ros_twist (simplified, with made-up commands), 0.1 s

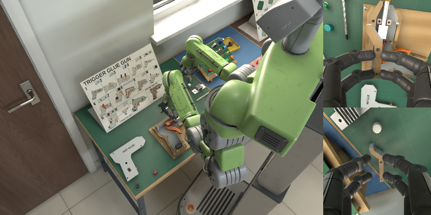R 525 -336 822, 16 -17 -97, 70 71 -1, 18, tips 19 -17 147, 18 17 147, -18 18 146, -18 -17 146. L 419 -24 847, 1 0 -100, -99 17 -1, 7, tips 18 12 129, 18 -11 130, -18 -11 130, -18 12 130. Base. Camera -36 635 2009, 36 -46 -81, -79 -61 0

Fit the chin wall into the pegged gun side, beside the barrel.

right_twist: {linear: {x: 0.000, y: 0.000, z: 0.000}, angular: {x: 0.00, y: 0.00, z: 0.00}}
right_gripper: {position: 0.018}
right_thumb: {thumb_x: 0.000, thumb_y: 0.000, thumb_z: 0.000}
right_index: {index_x: 0.000, index_y: 0.000, index_z: 0.000}
right_middle: {middle_x: 0.000, middle_y: 0.000, middle_z: 0.000}
right_ring: {ring_x: 0.000, ring_y: 0.000, ring_z: 0.000}
left_twist: {linear: {x: -0.121, y: -0.075, z: -0.052}, angular: {x: 0.02, y: 0.02, z: -0.20}}
left_gripper: {position: 0.000}
left_thumb: {thumb_x: 0.000, thumb_y: 0.000, thumb_z: 0.000}
left_index: {index_x: 0.000, index_y: 0.000, index_z: 0.000}
left_middle: {middle_x: 0.000, middle_y: 0.000, middle_z: 0.000}
left_ring: {ring_x: 0.000, ring_y: 0.000, ring_z: 0.000}
cmd_vel: {linear: {x: 0.000, y: 0.000}, angular: {z: 0.00}}
